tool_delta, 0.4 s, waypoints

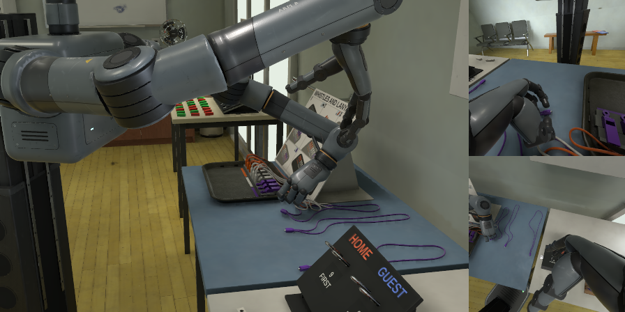R 146 173 824, -57 75 35, 79 61 0, 96, tips 17 -13 122, 29 106 123, 6 107 125, -18 107 121. L 148 521 1256, -30 88 37, 66 -9 75, 8, tips 17 -29 108, 25 -64 109, 6 -44 75, -13 -41 67. Base. Camera 558, 0 30 95, 100 1 0

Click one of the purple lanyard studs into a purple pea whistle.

R500500500t500500500i500500500m500500500r500500500 L493484514501499500502t500501500i500498499m500500500r500500500 B500500500
